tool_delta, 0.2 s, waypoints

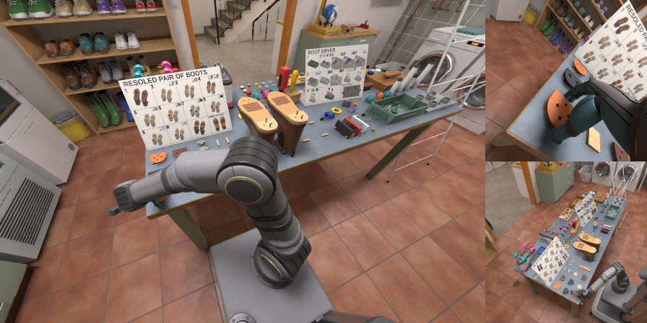R -308 538 290, 0 100 2, -28 -2 96, 73, tips 13 -4 104, 18 82 105, 3 82 105. Base. Head -22 50. Camera 553, 0 77 64, 100 0 0

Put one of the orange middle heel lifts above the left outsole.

R500500500500500500490t500505500i500494500m500495500 B500500500 E500500
